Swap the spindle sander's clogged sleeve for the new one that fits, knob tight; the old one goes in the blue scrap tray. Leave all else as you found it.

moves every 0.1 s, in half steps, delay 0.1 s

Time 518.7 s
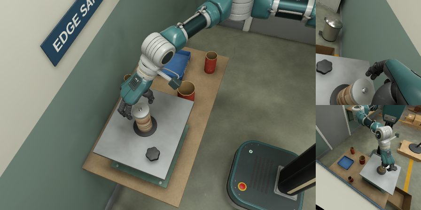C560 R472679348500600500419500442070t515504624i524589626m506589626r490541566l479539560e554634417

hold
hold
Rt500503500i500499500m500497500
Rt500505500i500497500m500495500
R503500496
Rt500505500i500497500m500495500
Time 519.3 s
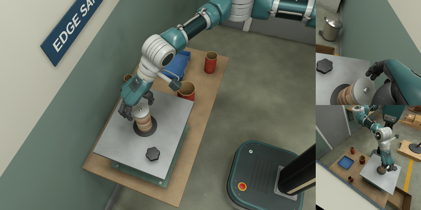C560 R472679347500600500418500442065t515507624i524587626m506586626r490541566l479539560e554634417

Rt500504500i500497500m500495500
Rt500504500m500495500
Rt500504500i500497500m500495500
Rt500504500i500496500m500494500
Rt500499500m500499500
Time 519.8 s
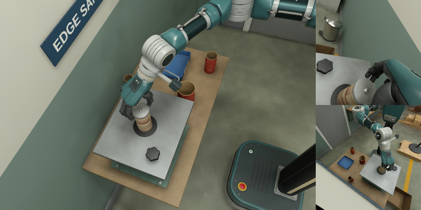C560 R472679347500600500419500442055t515512624i524583626m506579626r490541566l479539560e554634417

Ri500496500
Ri500495499
Ri500495499
Ri500495500
Rt501504500i500499500m500498499
Rt501509500i500497500m500495499r500500498l500501499
Rt501514499i499495499m500493498r500500497l501500497
R501498497i499493499l501501497
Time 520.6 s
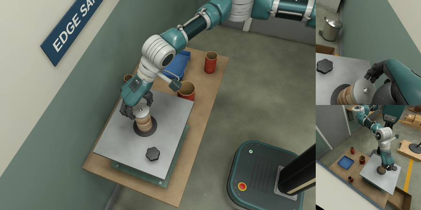C560 R472679347500600500419500442050t515513625i524577625m506577625r490541565l479539558e554634417

R503488496t501514499i499492499m500493499r500500497
R503474494t501514498m500493499r500500497l501500498
R507458483l500500498
R511450465r499500497l500500498e492470484
R520468434e487478471
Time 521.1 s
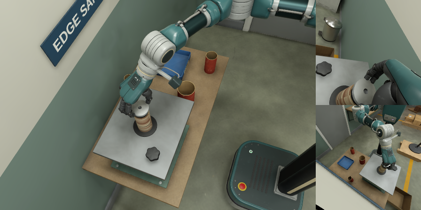C560 R473672345500600500418500442049t514513624i524576625m506576625r490540561l479540555e553630415

R525500410r500500497l500501498e483490455
R526524403500500500500
R525534408
R524554425r500501498l500501498
R519572441
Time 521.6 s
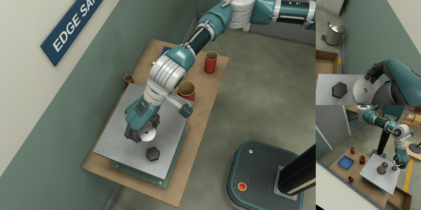C560 R479678322500600500419500442049t515513624i524576625m506576625r490541558l479541552e549632403

R511586465
R505588484r499501499e501544484
R504570498e502530495
R504546500e504524498
R504528500
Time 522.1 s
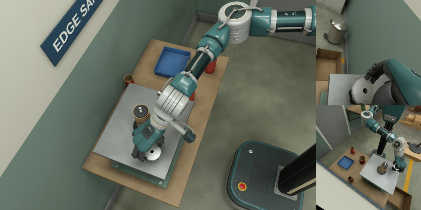C560 R481698317500600500418500442049t515513624i524576625m506576625r490542556l478541551e549641399

R502520499
R502512499
hold
hold
hold
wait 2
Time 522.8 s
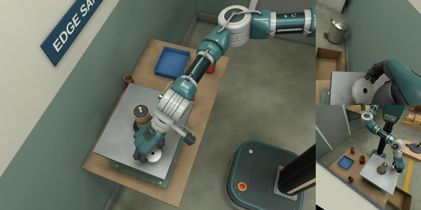C560 R481700317500600500418500442049t515513624i524576625m506576625r490542556l478541551e549643399

hold
R503500501
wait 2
R502500499
Rt500507499i500496499m500497499r500501500
Rt499500500i500499500m500499500r500500499
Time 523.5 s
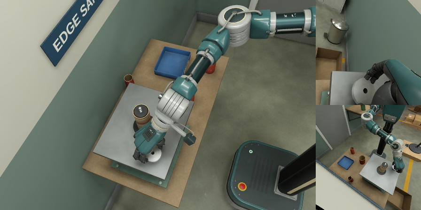C560 R480700317500600500418500442049t515513624i524576625m506576625r490542556l478541551e549643399

R502498499t500499500i500501500m500501500r500499500
Rt500499500i500502500m500502500r500499500
Rt500499500i500503500m500503500
Rt500498500i500503500m500503500r500501500
R502492499t501493500i500509500m500509500r500499502l500500502
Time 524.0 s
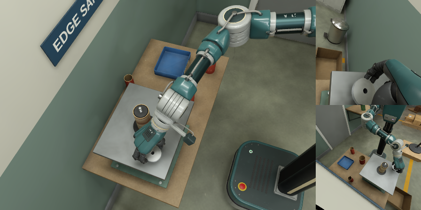C560 R480700317500600500418500442054t514510624i524579625m506579625r490541556l478541551e549643399

R502482499t501491500i500511500m500511500r500499506l500499503
R502470499499506503500t501494500r500499505l501498506
R503458501494516505500t500498500l501498505
R504444500490524507500r500501504l500500503
R504434503488530508500r500500504l500500502e500468518
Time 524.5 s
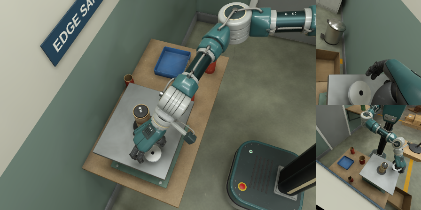C560 R480693317497600497414496448073t515503624i524590625m506590625r490540562l479539557e549639401

R505428502488532508500l500500502
R504426503487534509500
R502428508488534511500r500500501
R498436519488534511500
R494448537487534509500
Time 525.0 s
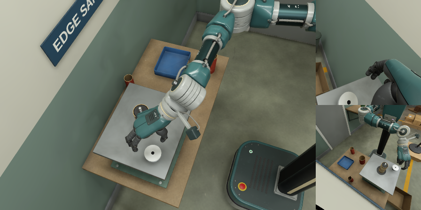C560 R480675319487598488404484477073t515503624i524590625m506590625r490540566l478539559e550632405

R488464563487534509500e512488541
R481476584488534508500
R478488597488532508500
R479512594490530507500
R482546579492524506500
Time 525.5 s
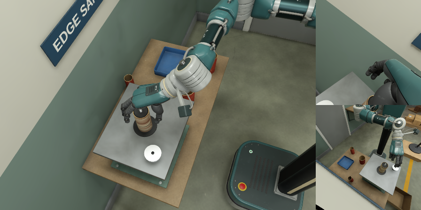C560 R475667338474595483403476510073t515503624i524590625m506590625r490540566l478539559e555633418

R488570551496516505500
R495578521e508542507
R499568503
R503552496
R503532496
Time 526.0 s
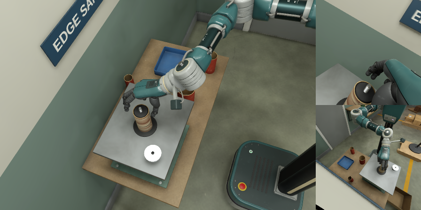C560 R472684348470594482405474520073t515503624i524590625m506590625r490540566l478539559e557643421

hold
hold
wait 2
R501500497
R500498496
hold
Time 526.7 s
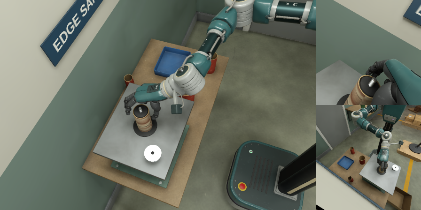C560 R472687348470594483405474520073t515503624i524590625m506590625r490540566l478539559e557645421

hold
hold
Rt500505500i500495500m500495500
R502500499
Rt500505500i500495500m500495500
R504500498t500505500i500495500m500495500
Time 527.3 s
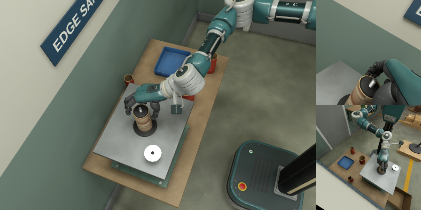C560 R472687347470594483405474520065t515507624i524586625m506586625r490540566l478539559e557644421

Rt500505500i500495500m500495500
Rt500505500i500495500m500495500
Rt500504500i500495500m500495500
Rt500499500i500495500m500495500
Rt500499500i500499500m500495500
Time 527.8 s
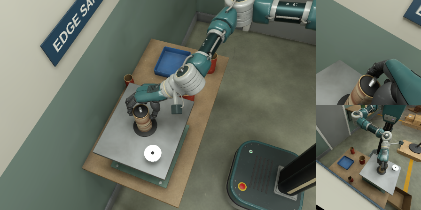C560 R472687347470594483405474520053t515512624i524579625m506579626r490540566l478539559e557645421

Rt500504500i499499500m500499500
Rt500511499i499498499m500499499r500500498l501500499
Rt501516498i499494499m500496498r500500497l501500497
R501492497
R502478499i500492500m500493499r500500497
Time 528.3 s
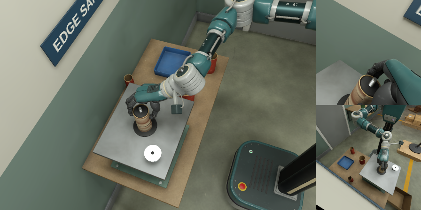C560 R473687347471594483405474519050t515514624i524578625m506578625r490540564l479539557e557644421

R502458499r500500497l501500498
R502440499t500513499l501501498e498466505
R501424497r500500497l500500498e497456504
R501414497l500500498e497450504
R501410497i499494499r500501497l500500498e495448498
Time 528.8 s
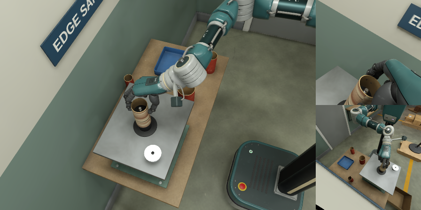C560 R473673348471594482405474520049t515513624i524577626m506577625r490540560l479540554e557635422

R501408497e496452497
R505410509500502500500
R511420530498506501500t501515498r500501498l500501499
R520460555500510500500e521480536
R523508576501514502500e531504551
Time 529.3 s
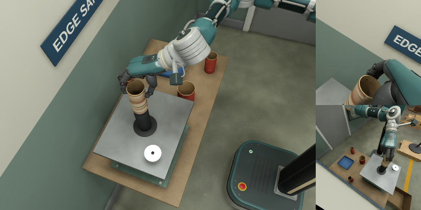C560 R474651352470594483406474522049t515513624i524577625m506577625r490541557l479541552e559625426

R526548585500516500500r499501499l500501499e538526559
R527560587500516500500e542534559
R526558585500516500500
R528560585502516499500
R526558585502514499500e547526548
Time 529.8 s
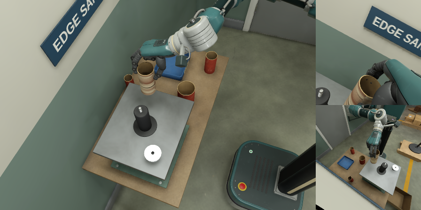C560 R480663375467594487410474536049t515513624i524577625m506577625r490542556l478542551e570633441

R526560585502514499500
R526560585500516500500
R526558585500516500500
R526558585502516499500e551524534
R526558585502516499500e552522531
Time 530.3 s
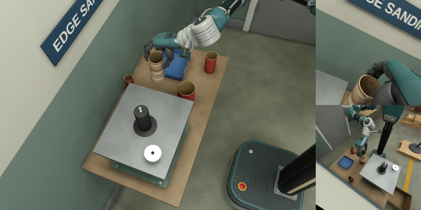C560 R487679399466594492416474548049t515513624i524577625m506577625r490542556l478542551e584640452

R526558585500516500500e553522529
R526560585500516500500e551524525
R526558585500516500500e550522522
R526558585502516499500e549520520
R526558585502516499500e545514517
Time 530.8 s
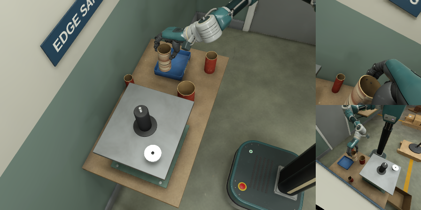C560 R493695423466594497424474559049t515513624i524577625m506577625r490542556l478542551e598646459

R526560585500516500500
R525562584500516500500
R524564582500518500500
R524568577500518500500
R522574572502518499500e514526497
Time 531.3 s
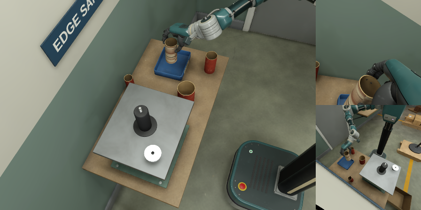C560 R499712446466594502434475570049t515513624i524577625m506577625r490542556l478542551e607652461

R519572558503518501500e503524494
R512566536501516502500
R507546519500512500500
R503520505
hold
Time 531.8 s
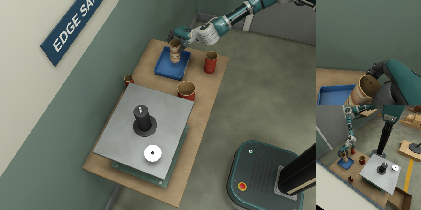C560 R503728457467594507443475579049t515513624i524577625m506577625r490542556l478542551e607657459

hold
R501524497
R502550499
R501558497
R501544497e486520487
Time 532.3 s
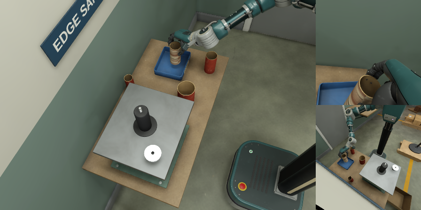C560 R503735458467594507444475579049t515513624i524577625m506577625r490542556l478542551e605661457

R501532497
R501522497
R503512496
Rt502514499r500501500
hold
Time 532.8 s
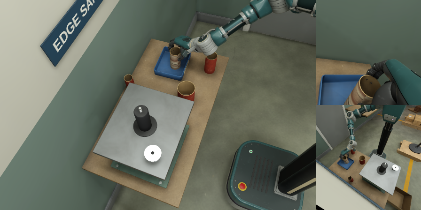C560 R503742457467594507444474579049t515514624i524577625m506577625r490542556l478542551e604664455

hold
Rt500507499i499497499m500497499
R500498500t499500500i500499500m500499500r500499500
Rt499499500i500501500m500501500
Rt500499500i500502500m500502500
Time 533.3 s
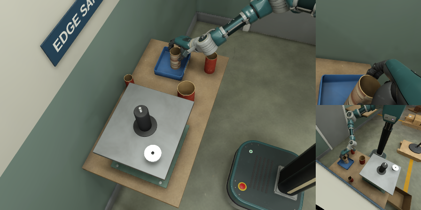C560 R503742458467594507444475579052t515511625i524579625m506578626r490542556l478542551e604664455

R501498497t500499500i500502500m500503500
R501496497t500498500i500503500m500503500
R501488497t500492500i500508500m500508500r500500503l500499503
R501476497t500488500i500513500m500513500r500499504
R501458497t500489500i500513500m500513500r500498508l501498506
R505444497
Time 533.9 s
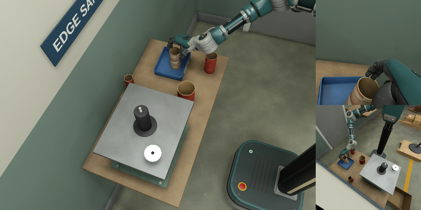C560 R503737457467594507444474579077t515501625i524592626m506592626r490541560l478540554e605662456

R524430494500502500500l500500503e525464523
R546430489500504500500r500500502l500500502e542460528
R573452485499506498500r500500502l500500502e553472524
R594482481501508497500e562482520
R600498480501510497500
